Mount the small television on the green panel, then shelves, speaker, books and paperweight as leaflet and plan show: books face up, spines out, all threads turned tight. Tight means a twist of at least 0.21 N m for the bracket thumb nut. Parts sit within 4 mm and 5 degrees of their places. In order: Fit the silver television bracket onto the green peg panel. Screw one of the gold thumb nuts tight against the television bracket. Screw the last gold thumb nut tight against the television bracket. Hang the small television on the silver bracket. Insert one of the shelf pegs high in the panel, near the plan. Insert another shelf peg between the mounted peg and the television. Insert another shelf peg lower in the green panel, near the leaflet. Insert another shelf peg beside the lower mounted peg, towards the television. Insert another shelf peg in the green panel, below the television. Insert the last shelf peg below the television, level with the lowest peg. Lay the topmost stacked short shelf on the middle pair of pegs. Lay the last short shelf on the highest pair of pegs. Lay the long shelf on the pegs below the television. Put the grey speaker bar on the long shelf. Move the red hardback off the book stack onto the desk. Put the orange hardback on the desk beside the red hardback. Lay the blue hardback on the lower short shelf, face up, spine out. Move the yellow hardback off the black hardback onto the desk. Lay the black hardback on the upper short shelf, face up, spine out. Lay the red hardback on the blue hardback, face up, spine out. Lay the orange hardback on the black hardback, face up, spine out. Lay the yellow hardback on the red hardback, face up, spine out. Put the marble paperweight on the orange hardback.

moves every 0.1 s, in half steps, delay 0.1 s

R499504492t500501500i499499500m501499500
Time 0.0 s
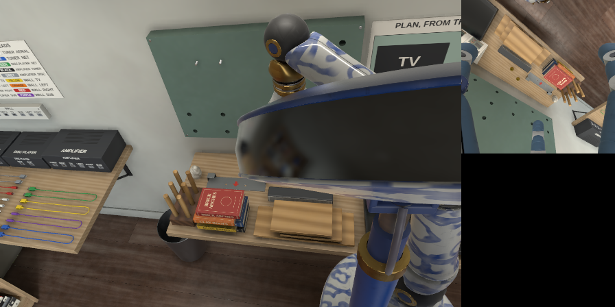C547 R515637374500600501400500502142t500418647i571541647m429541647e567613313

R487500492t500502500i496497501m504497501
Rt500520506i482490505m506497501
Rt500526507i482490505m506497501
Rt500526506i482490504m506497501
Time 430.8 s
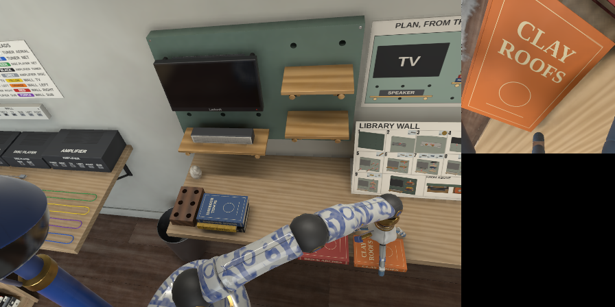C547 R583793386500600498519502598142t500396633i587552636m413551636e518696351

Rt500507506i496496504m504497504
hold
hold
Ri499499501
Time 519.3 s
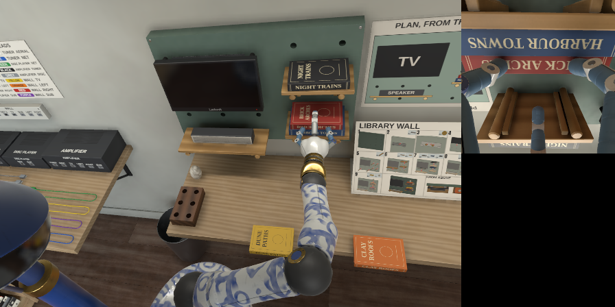C547 R540703454519500598415450516081t500452646i542524646m458524646e514674318

hold
R494500474t500506500i495497500m505497500
R492502444501502497500t500511500i490494500m510494500
R501518427504504489500t500501500i498499499m501499500
R516538422505504482500t500512498i485491496m515491497e502526437
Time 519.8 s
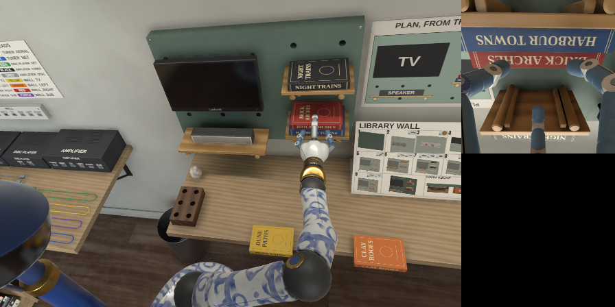C547 R539703448520500598415451517071t500457647i538522647m462522646e512672313

R526552419505504482500t500502500i498499500m502499500e509544434
R529558416504504485500t500504500i497498500m504498500e510554431
R530564418503504488500t500506499i493496499m507496499e506558433
R529566420502502490500t500517496i480488493m520488493e502560437
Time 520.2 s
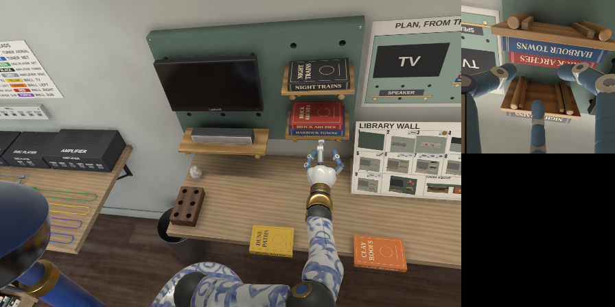C547 R544713430523494597410461519057t500463646i531518646m469518646e513679299

R528566423501500493500t500502500i497498500m503498500e497558437
R530566422500500496500t500494502i508504503m493504503
R531566424501500497500m488507504
R531568424501500497500
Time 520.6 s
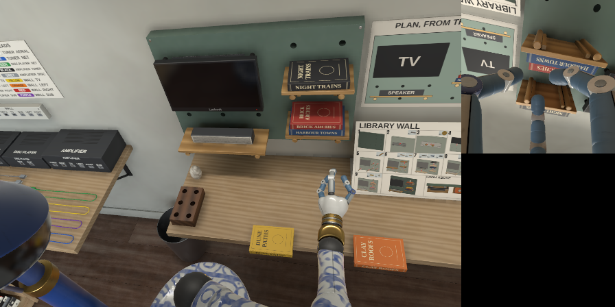C547 R551727413524492597408466520041t500469646i524513645m476514645e512691286

R529568425i503502500
R531570426
R530570428
R530570428499498503500
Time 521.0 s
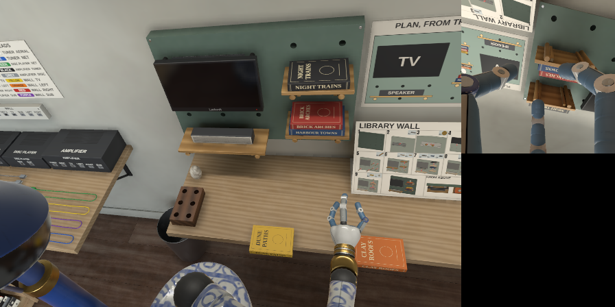C547 R557743396524491597408467520055t500464647i531518647m469517647e510699279

R532570427498498505500e499532487
R533572429498498505500
R534574431498498505500
R533576434499498507500
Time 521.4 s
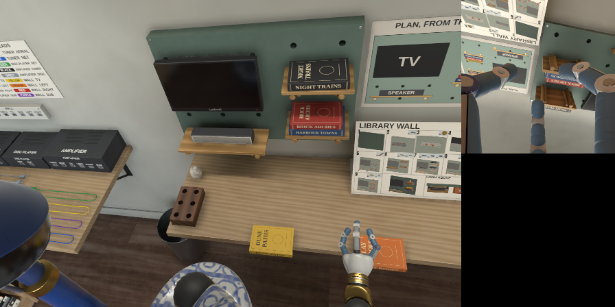C547 R564758380523492597408465519056t500464647i531518647m469518647e510706276

R534576436498498510500
R535578437498498510500
R535576444498498510500
R534572451496498511500e509564515
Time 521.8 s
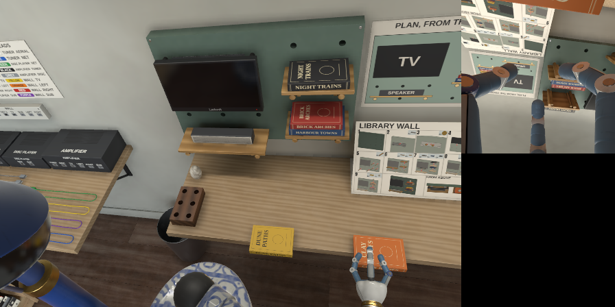C547 R571775366522495597410460518056t500464647i531518647m469518647e513716279

R530566460496498511500
R527558468498498510500
R523546478498498510500
R517534485497500508500
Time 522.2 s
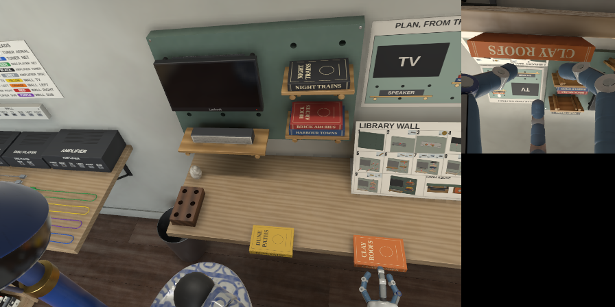C547 R578790356519498598413453516056t500464647i531518647m469518647e514729283

R510518493
R504506498
hold
R500498500500500500500
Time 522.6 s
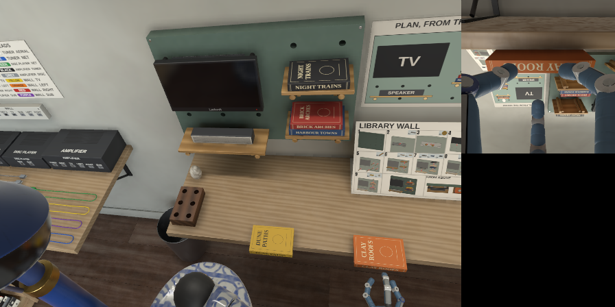C547 R580795354519499598415450516056t500464647i531518647m469518647e515734286

hold
R502500504
R502508519
R501514539
R502514552498500501500
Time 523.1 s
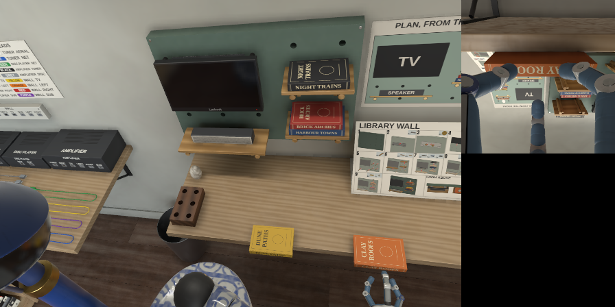C547 R580796357519499598415450516056t500464647i531518647m469518647e516734287

R506510555
R508504549e508508521
R507500543
R506494532
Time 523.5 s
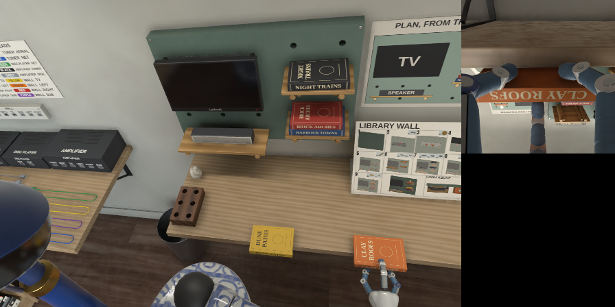C547 R582798368518500598415450516056t500464647i531518647m469518647e518736293

R504490522
hold
R501496502
hold
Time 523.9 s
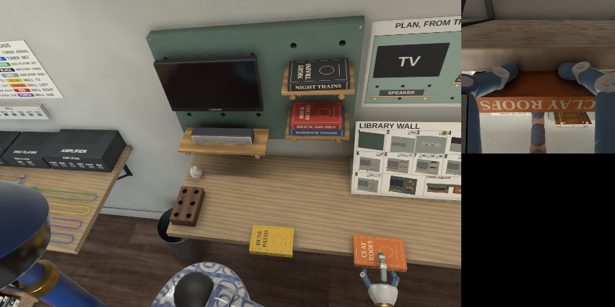C547 R582796372519500598415450516056t500464647i531518647m469518647e519736295

hold
Rt500509500i492495500m509495500
Rm507496502
Rt500508500i493496500m516491494
Rt500498500i496498500m516491494
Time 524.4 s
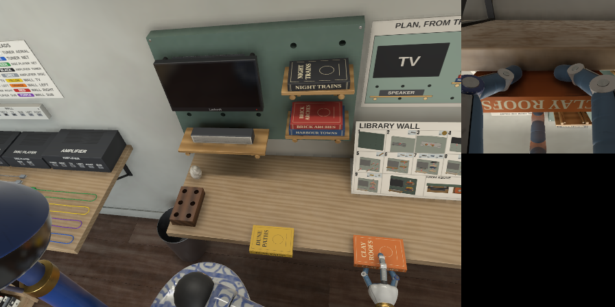C547 R582796372519500598415450516042t500471647i526514647m475514648e519735295

Rt500503499i495498499m516491492
Rt500506499i493499499m515492492
Rt500510498i492500498m515492491
Rt500512497i490501498
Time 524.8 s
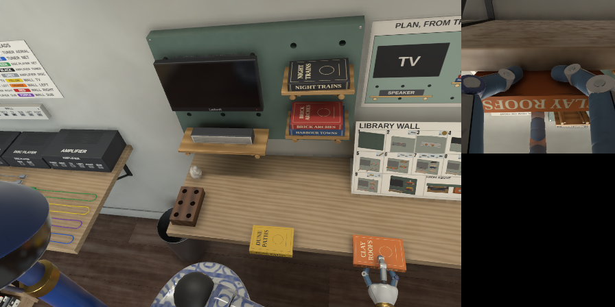C547 R582796372519500598415450516034t500471647i524512647m484509643e519735295

Rt500513496i489501497
Rt500514495
Rt500514495i488501497
hold
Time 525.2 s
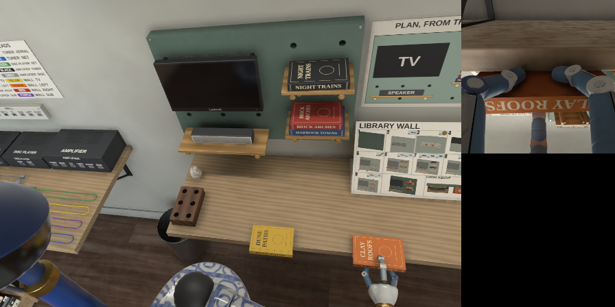C547 R582796372519500598415450516033t500474647i524514647m484511644e519735295

R500494500
R498474496
R497452495
R494434496
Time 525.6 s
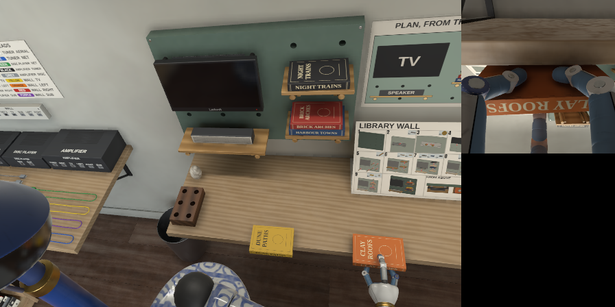C547 R582793372519501598415450517032t500476646i523515647m484512644e519733294

R490420502e495432471
R486406509
R481398516
R476396520e484414479
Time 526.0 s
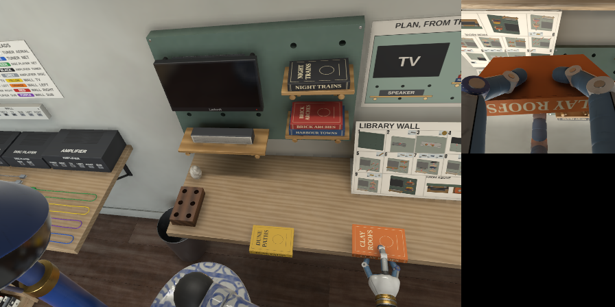C547 R580775373519501598415450517032t500476646i523515647m484512644e518718288

R475396523
R473396523
R474396525
R474398525e471426496
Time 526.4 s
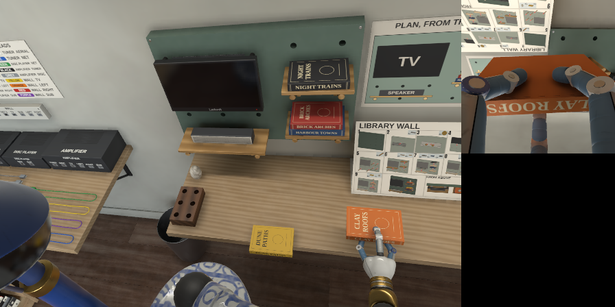C547 R575752378519501598415450517032t500476646i523515647m484512644e513698284

R475398527
R474398530
R472400531504500498500
R471400531506500499500e465440505
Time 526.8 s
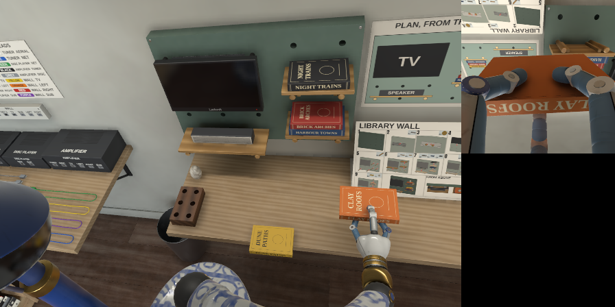C547 R569730384519501598415450517032t500476646i523515647m484512644e507680285

R471402533e466444507
R472402535504498498500e464444513
R469402537505498497500
R469404537506500499500
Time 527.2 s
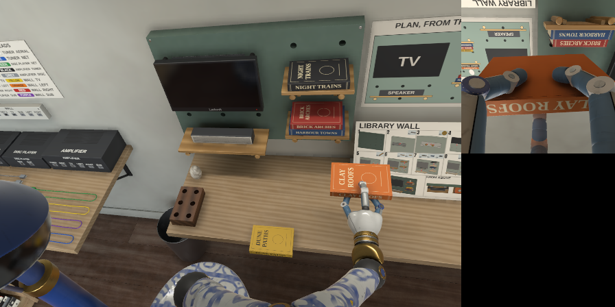C547 R563709392519498598415450515032t500476646i523515647m484512644e498667287

R469406541506500499500
R468408544
R468408544506500499500e461458525
R465410547506500499500e463464524
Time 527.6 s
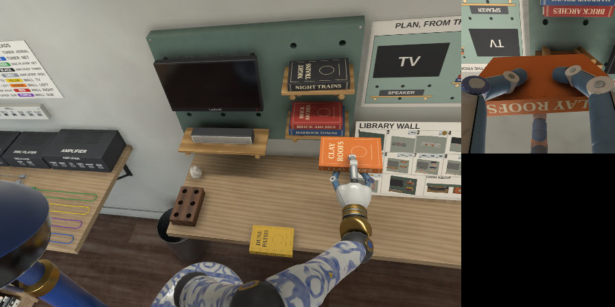C547 R556688401519495598414450514032t500476646i523515647m484512644e489654293

R466412549506500499500
R464414555506500499500
R462418560505500497500
R463426562505500497500
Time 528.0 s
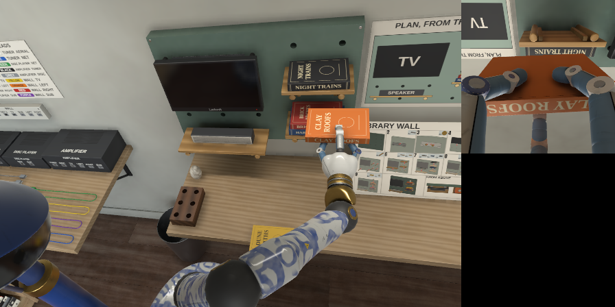C547 R548669412519492598414450512032t500476646i523515647m484512644e479646300

R464434561506500499500
R467446557
R469458552e489490523
R474470543502500499500
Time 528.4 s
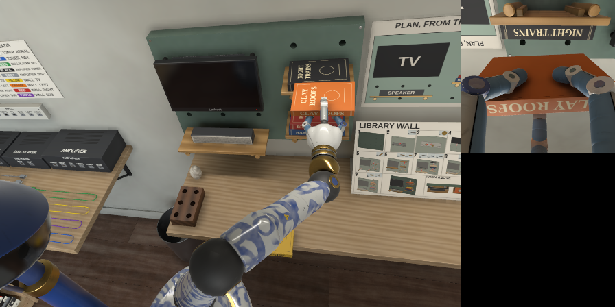C547 R540656425519489598414450511032t500477646i523515647m484512644e473640308

R482482533
R491490518
hold
hold
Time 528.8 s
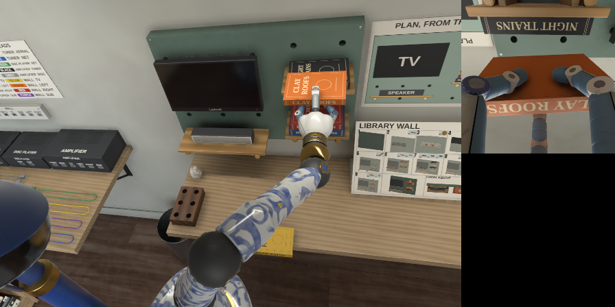C547 R537653431518489598414450511032t500477646i523515647m484512644e472639311

R500498500
R500498504
R505500520500498500500
R510504540498496501500
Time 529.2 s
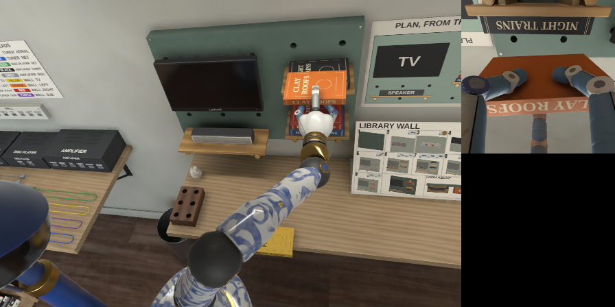C547 R537653432518489598414450511032t500477646i523515647m484512644e472640311

R516508552497496504500
R516508557495496504500
R515506555495496503500
R514506549496496502500
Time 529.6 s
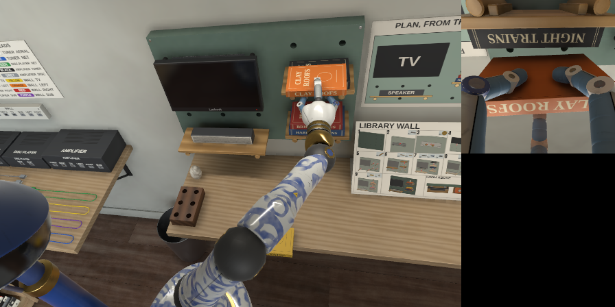C547 R540655444515492599414449509032t500477646i523515647m484512644e483644315

R511510537496498502500
R507514523
R502516514
R501516506501500502500
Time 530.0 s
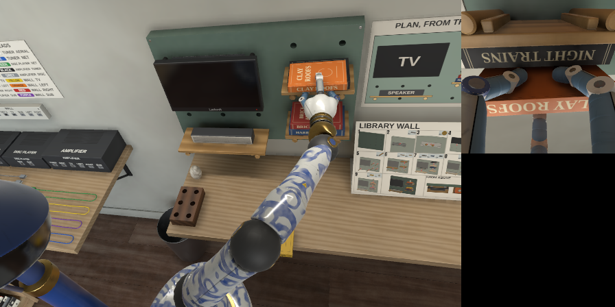C547 R542657451513494599415448508032t500477646i523515647m484512644e490648321

R501512502
hold
hold
Rt500498500i502499499m498500498
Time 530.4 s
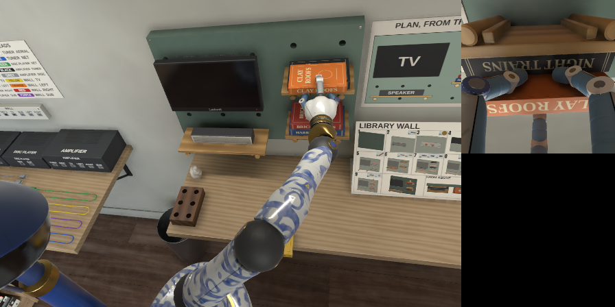C547 R542660452513494599415448508032t500477646i523515647m483512644e491649321

Rt500496501i503499499m491505500
Rt500495501i504498498m493504498
Ri503499499m492505499
Rt500499500i500501500m489507500
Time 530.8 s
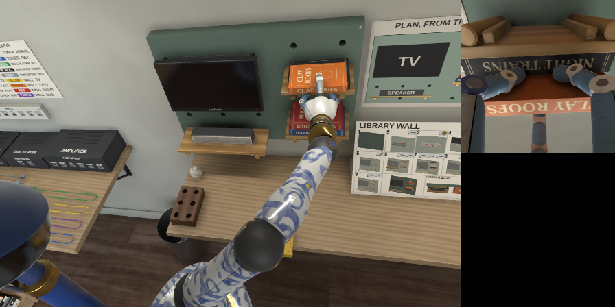C547 R542660452513494599415448508040t500473647i526513646m477516643e491649321

Rt500502500i498501501m486508502
Rt500503500m485507503
hold
Rt500503499
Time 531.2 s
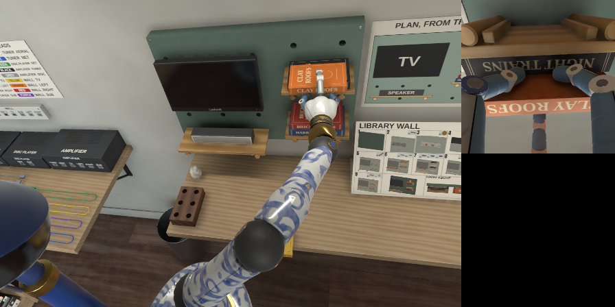C547 R542660452513494599415448508051t500474647i525514646m462524645e491649321

Rt500504498
Rt500505498
hold
hold
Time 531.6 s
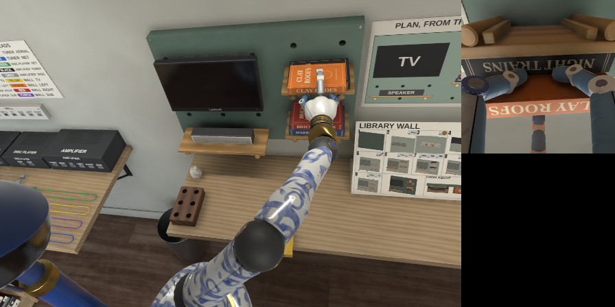C547 R542660452513494599415448508051t500477646i525514646m459525645e491649321

R500510500t500491501i504503500m509494501
R498520496t500480500i509506500m508494501e510508493
R495516476t500476500i513508500m502498501e497500479
R491504453t500482500i514508500m495503501e477486469
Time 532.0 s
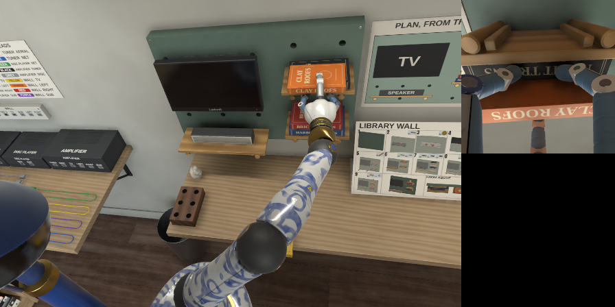C547 R542662451513494599415448508058t500465646i530517647m465521646e492650320

R486498442t500491500
R489496443497500499500
R490478460495502498500
R489460481495504498500
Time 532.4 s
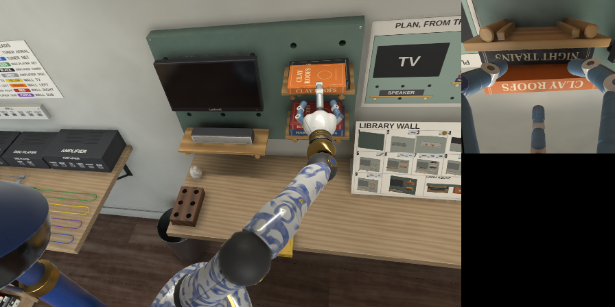C547 R540662439514495599415448510079t500452646i541524647m459524647e485645314

R490456498493504499500
R495462503493504499500
R496478502496504497500
R498492501499502498500
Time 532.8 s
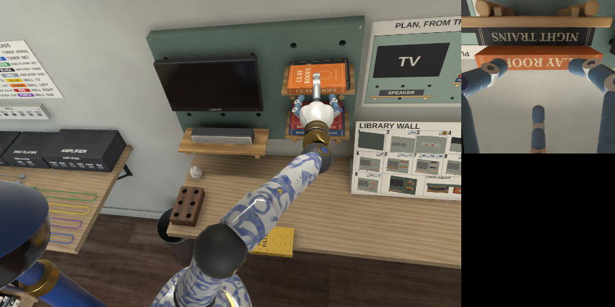C547 R538653438517500599415450515080t500452646i541524647m459524647e475640315

hold
hold
R500500509
R500500520500502500500
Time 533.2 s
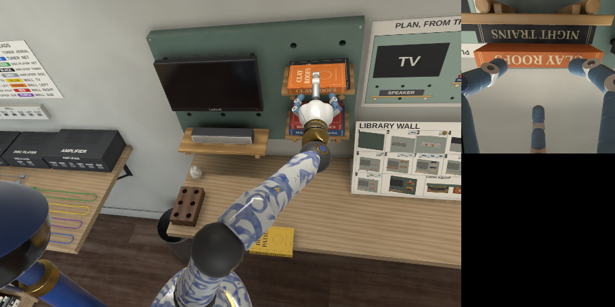C547 R537653438518500598415450515080t500452646i541524647m459524647e473639316

R503498525
R503498525500500500500
R504500522
R507500523
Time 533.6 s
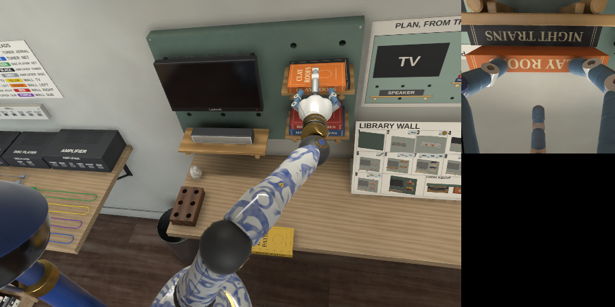C547 R538653443518500598415450515080t500452646i542524646m459524647e477641318

R505498524
R506500526500498500500
R505500524
R505500524e522512509
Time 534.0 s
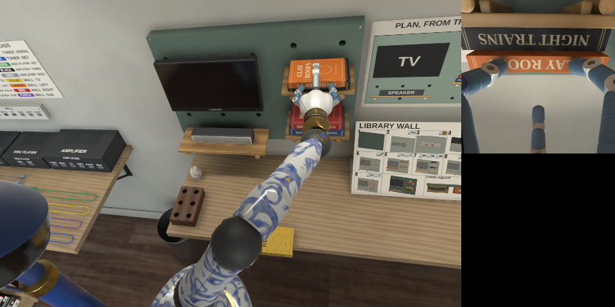C547 R539653449517500599415450514080t500452646i542524646m459524647e482643320

R502498514
hold
hold
R503500505
R503500512
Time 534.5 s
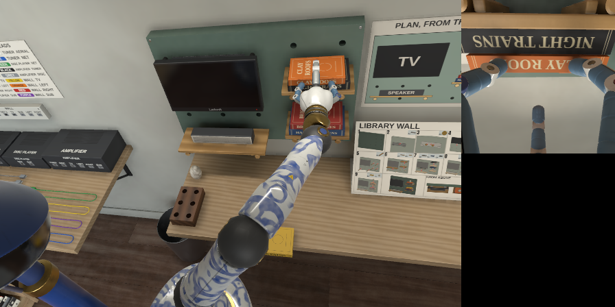C547 R540653451517500599415450514080t500452646i542524646m459524647e485644322

R502500514
R501500513
R501500513
R503500512
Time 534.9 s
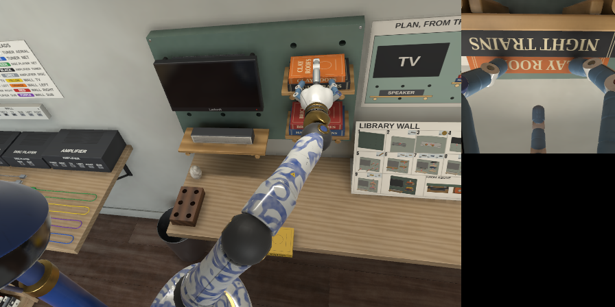C547 R540653454517500599415450515080t500452646i542524646m459524647e486645323

R503500507t500501500
hold
Ri500499500
hold
R500498500t500497500i502500500m497501499
R498490492t500491500i508503500m492504499
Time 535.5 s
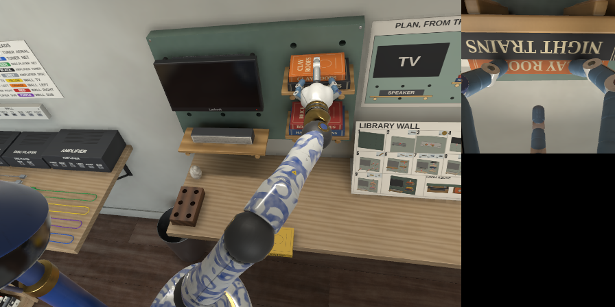C547 R541653455517500599415450515080t500452646i541525646m459524647e487646324

R498482486t500486500i515508500m488507500
R497480488496500500500t500488500i512507500m489506500
R497482495492500502500i507504500
R498486501490502502500
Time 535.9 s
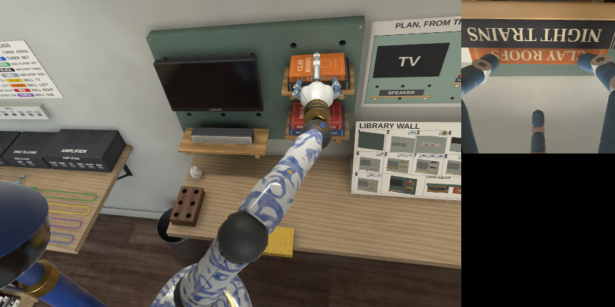C547 R540650453517501599415450515105t500440646i553530647m449530647e484644324

R499488503490502502500
R502488504489500501500
R502488504489500501500
R499488503490502502500
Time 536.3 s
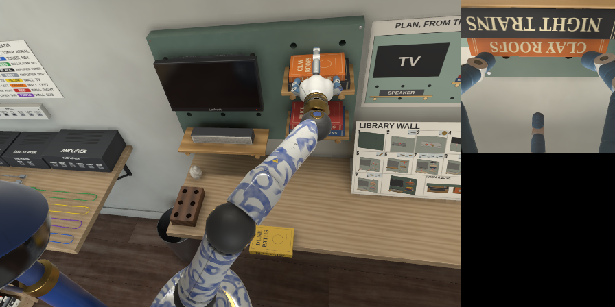C547 R540647453517509598415450519110t500437646i555531647m446531647e479641328

R499488503490502502500
R500488504489502501500
R502488508489502501500
R501488513490500502500
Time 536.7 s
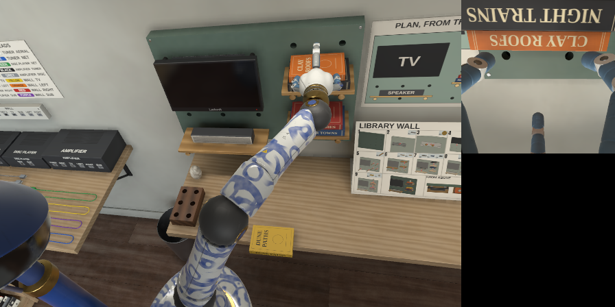C547 R540645454518516597416451524110t500437646i555531647m446531647e476640332

R504490518492500502500
R505496524
R504500527498502501500
R505500529
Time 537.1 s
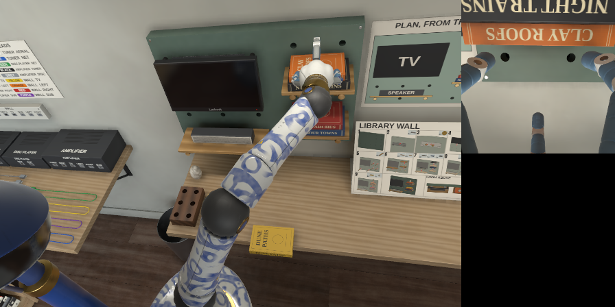C547 R541643458517522596417451526110t500437646i555531647m446531647e477641337

R506500526
R505502515
hold
hold
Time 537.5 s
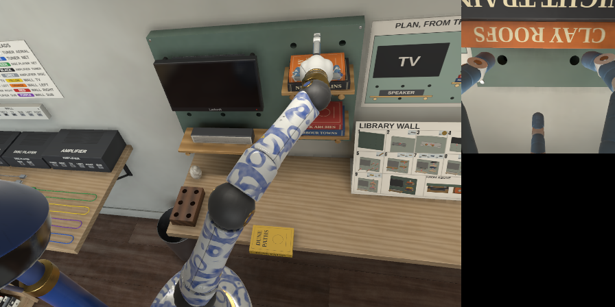C547 R542644463518523596417451527110t500437646i555531647m446531647e479643341

hold
R500504500
R500508500501500502500
R500510500
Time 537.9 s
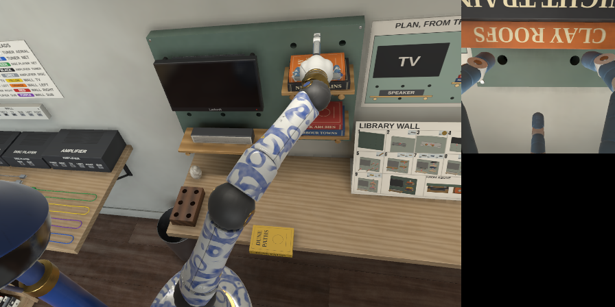C547 R542644463518523596417451527110t500437646i555531647m446531647e479643341

R500510500501500502500
R500506500499500503500
R501504502499500503500
Ri500499500
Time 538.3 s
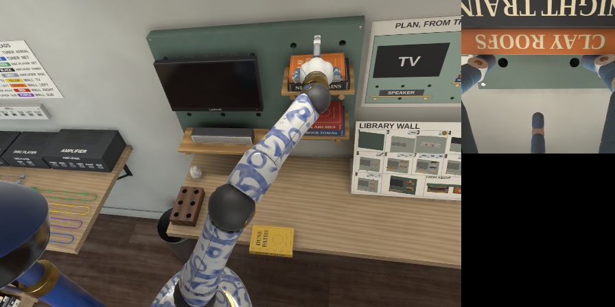C547 R542645463518522596418450527109t500438646i555532647m446531647e479643341

Rt500498500
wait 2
Rt500497500
R499506503500500500500
R499506503499500498500
hold
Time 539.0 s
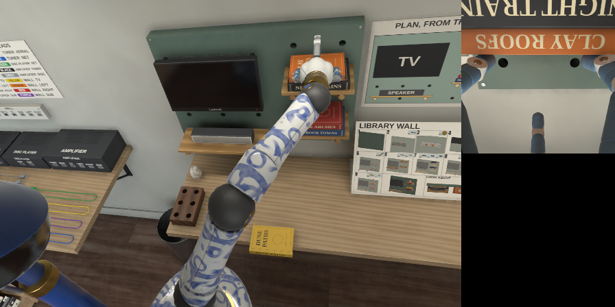C547 R542645463518522596417451527109t500438647i554532647m446531647e479643341

R500504500
R501504497t500497500i503499499
R500504496
R500504496
